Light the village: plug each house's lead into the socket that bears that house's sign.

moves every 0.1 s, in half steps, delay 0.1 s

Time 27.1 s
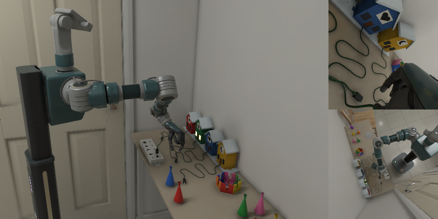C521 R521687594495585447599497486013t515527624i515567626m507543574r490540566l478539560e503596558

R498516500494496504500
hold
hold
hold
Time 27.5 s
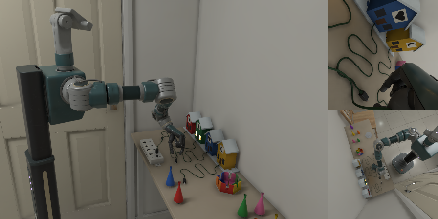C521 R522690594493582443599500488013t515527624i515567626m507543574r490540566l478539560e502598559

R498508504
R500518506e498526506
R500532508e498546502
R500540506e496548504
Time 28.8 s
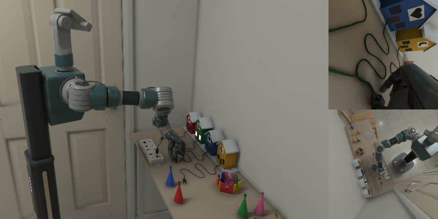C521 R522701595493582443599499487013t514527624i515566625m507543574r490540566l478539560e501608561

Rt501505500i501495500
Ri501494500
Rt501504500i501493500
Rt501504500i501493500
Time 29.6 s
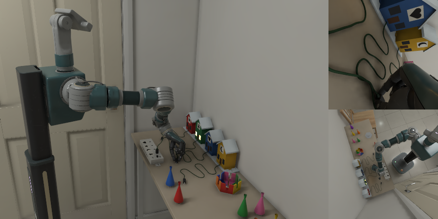C521 R522701595493582443599499487002t515534625i515559627m507543574r490540566l478539560e501608561

Rt502517494i504480492m500500497r500500497l501500497
Rt502522492i504477490
R496496500m500500497r500500497l501501497
R494488500502502500500m500500497r500500497l501501497
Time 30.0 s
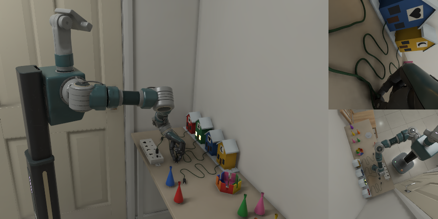C521 R522700595493582443599499487000t515536624i518557626m507543571r490540563l479539557e501608561

R494468500510506494500t503520493m500500497
R494444500520510487500t503514496i500483494m500500497r500500497l500500498
R490428500525514483500t504509498i499488496m500500497l500500498
R486424502527516481500m500500497r500501497l500500498
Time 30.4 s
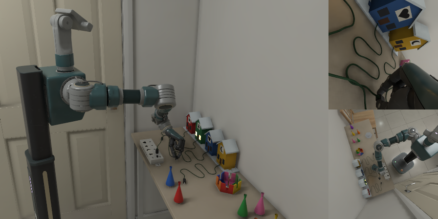C521 R522692596496587452598495482000t512535624i518557626m507543567r490540559l479540554e504600555

R482426509529516481500t504512497m500500497l500501498
R480428511529516481500t502515496i502486495
R476430515529516481500t501513496i501488496m500501498r500501499l500501499
R473432517529514481500l500501499
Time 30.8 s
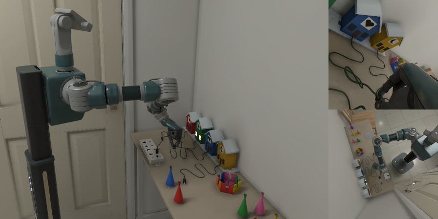C521 R519677598504596472594487468000t514535625i517557626m507544564r490541557l478541552e505592548

R469434521527514481500t502514495i502485494m500501499r500502499
R465438525527516481500t502512496i503487495l500501499
R461444529529516479500i502487495e494478514
R457450531529516479500t501511497i501489496r499501500e489462528
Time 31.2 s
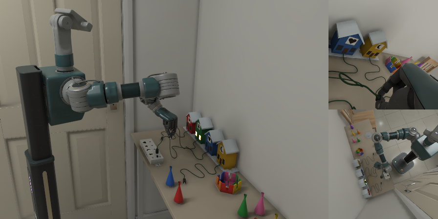C521 R513663603516598493587482454001t513535624i517557626m507545563r490543556l478542551e505586548

R453454536529516481500e481450545
R449462540529516481500i502488496e474446557
R445474544529516481500e470460567
R443486546529516479500e468476573
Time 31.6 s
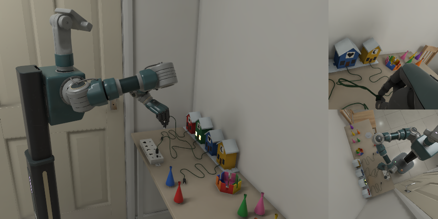C521 R503654612531594512578482441002t512534625i516557626m507545563r490543556l478542551e499576559

R443504546529516479500e465492581
R445520544529516481500e466516579
R451538540529516481500
R457552533529516481500t500511496
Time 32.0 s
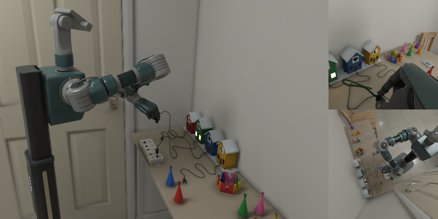C521 R492656622547584527568485428002t512534625i516557626m507545563r490543556l478542551e492579576

R465562525529514479500
R473568519531514479500e481594543
R478574513531514481500
R484574507529514481500e490614510
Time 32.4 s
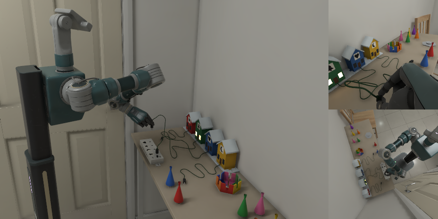C521 R486669628562569538558493418001t510535624i516557626m507545563r490543556l478542551e488597586

R490560504522510485500t502512497i502487496e490596502
R494546498514506492500
R496524500506502496500t503511497i502488496
R498508500
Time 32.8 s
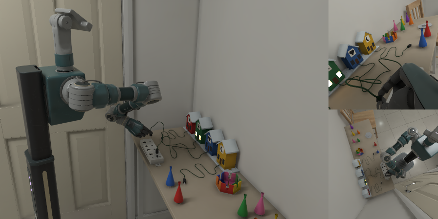C521 R485681628570557542551500414001t510535624i516556626m507545563r490543556l478542551e486611587

hold
Ri502489496
hold
hold
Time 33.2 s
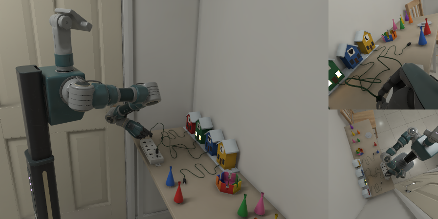C521 R485681629570557542551500414001t511534624i516556626m507545563r490543556l478542551e486611587

R496504502506500504500e506506492
R496508506512500510500e511514482
R496516508520500515500e517516473
R496522508525500519500
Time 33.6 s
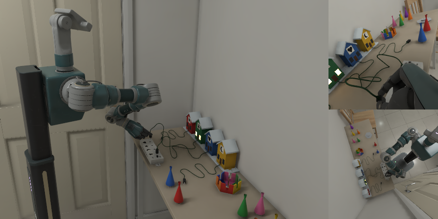C521 R485683630568558546551508414001t511535624i516556626m507545563r490543556l478542551e488613584

R496526504518500513500
R498522502508500506500
R498516502
R498510500
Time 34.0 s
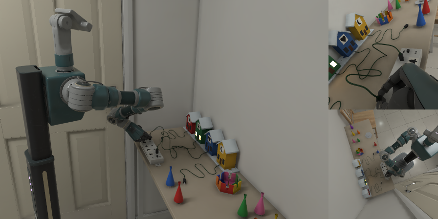C521 R485688631563558552550521416001t511535624i516556626m507545563r490543556l478542551e489616581

hold
Rt502513497i502488496
R498502500t502515496i502486495
Rt502517494i502485494
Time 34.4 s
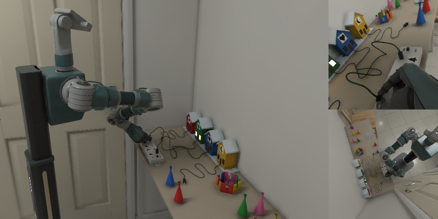C521 R485688631563558552550521416001t510535624i517556626m507545563r490543556l478542551e489616581

Rt503519493i502483493
Rt505520493i503481492
Rt506522492i504479491
hold
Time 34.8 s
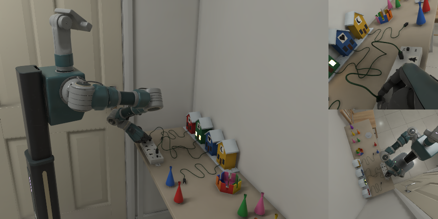C521 R485688631563558552550521416000t509535624i517555626m507545563r490543556l478542551e489616581

Ri502480491
hold
hold
Rt508521493i498482492
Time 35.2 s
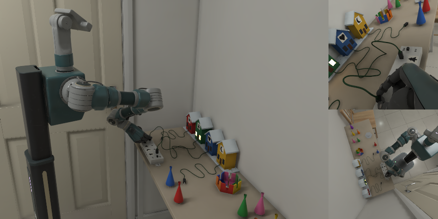C521 R484689631563558552550521416000t507538623i522554626m507545563r490543556l478542551e489616581

Rt511517494i497484493
Rt510509498i494489495
Rt511503500i494493497
Rt513508499i500490496
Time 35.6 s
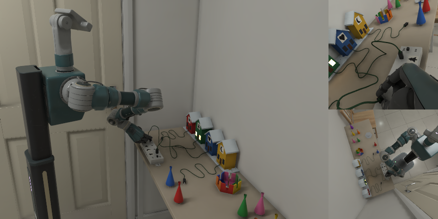C521 R485688631563558552550521416000t502538622i517553625m507545563r490543556l478542551e489616581

Rt513513498
Rt510517495i501489496
Rt509520494i502487495
Rt509521494i502486495
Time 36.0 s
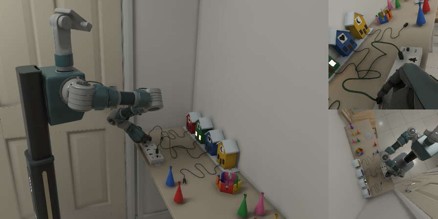C521 R485688631563558552550521416000t505535624i516553625m507545563r490543556l478542551e489616581

Rt509521493i503484493
Rt510522493i504482492
hold
Ri503484493
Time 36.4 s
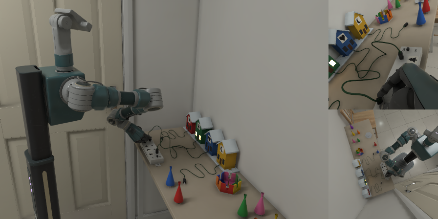C521 R485688631563558552550521416000t503535623i517551625m507545563r490543556l478542551e489616581

Rt511522493
hold
Rt510518495i500487495
Rt511510498i499493497
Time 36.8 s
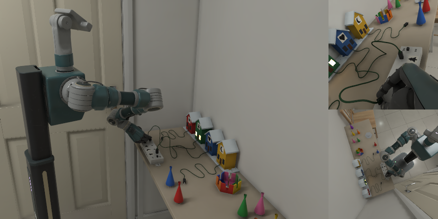C521 R485689631563558552550521416000t502539622i519551625m507545563r490543556l478542551e489616581

Rt512508499i500495498
Rt513510499i501494498
Rt512511498i501495498
Rt511513497i501492497
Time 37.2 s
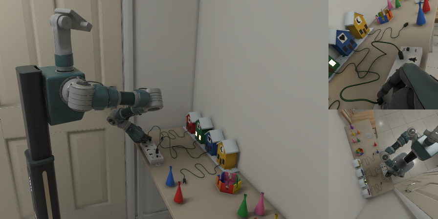C521 R485689631563558552550521416000t502536623i517552625m507545563r490543556l478542551e489616581

Rt510515496i501491496
Rt509517495i501488495
Rt510518494i502487494
Rt510520494i502485494
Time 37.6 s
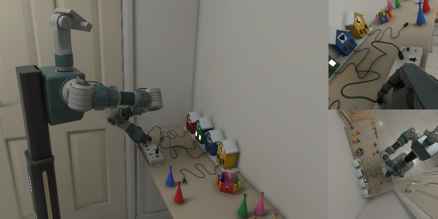C521 R485689631563558552550521416000t502537623i517552625m507545563r490543556l478542551e489616581

Rt511521493i502484493
Rt510514496i500490496
Rt513515496i502488495
Rt513511498i501492497
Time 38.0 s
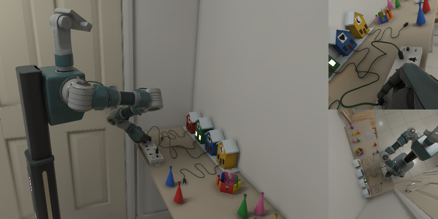C521 R485689631563558552550521416000t500538622i517551625m507545563r490543556l478542551e489616581

Rt513509499i500495498
hold
Rt512512498i501493498
Rt511514496i501490496
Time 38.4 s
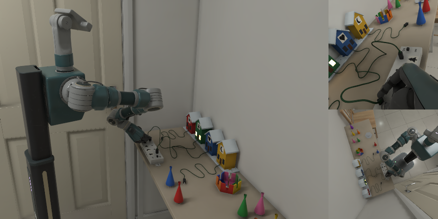C521 R485688631563558552550521416000t502537623i517553625m507545563r490543556l478542551e489616581

Rt510516495i501488495
Rt510517495i501488495
Rt511518495i502486495
hold
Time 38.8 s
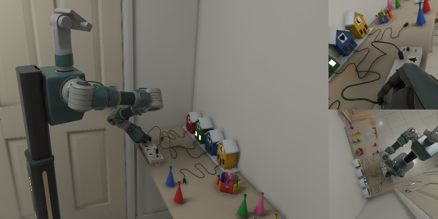C521 R485688631563558552550521416000t501537622i517552625m507545563r490543556l478542551e489616581

Rt505509498i501494497
Rt501500500i500501500
R498498500t501499500i500502500
R498494500t502498500i500503500
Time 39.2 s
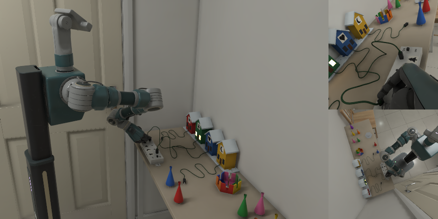C521 R485689631563558552550521416000t499535622i517552625m507545563r490543556l478542551e489616581

R498494500t502498500i500503500
R498494500i499502500
Ri499501500
hold
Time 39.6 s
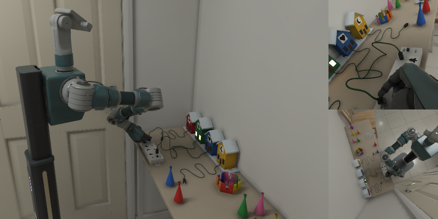C521 R485688631563558552550521416002t501533622i516555625m507545563r490543556l478542551e489615581

hold
hold
hold
hold
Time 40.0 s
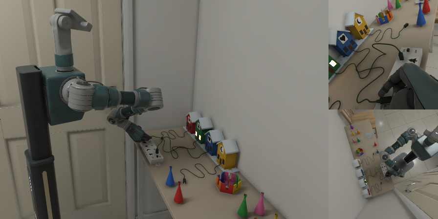C521 R485687631563558552550521416002t501533622i516555625m507545563r490543556l478542551e489615581

hold
R498502500498500508500
R500504500499498516500
R502506500499498526500
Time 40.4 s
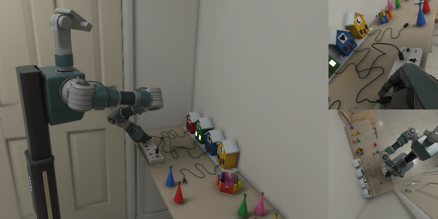C521 R485688631560561551549522416002t501533622i516555625m507545563r490543556l478542551e491615579

R502510500497496534500
R502512502497496538500
R504512500497496538500
R504510500497496530500
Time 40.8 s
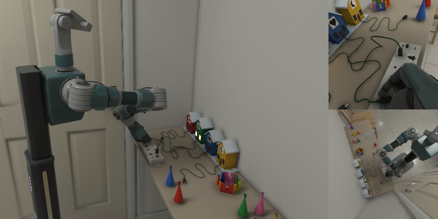C521 R485691631542574552544533417002t501533622i516555625m507545563r490543556l478542551e496612571

R502506500497496522500t501497500i499504500m500500501r500499501l500500501
R498504502t507493501i499510500m500499505r500498503l500498504
Rt510494502i499510500m500499504r501497504l500499503
R496500500500500500500t509497502m500499507r500499506l501499504
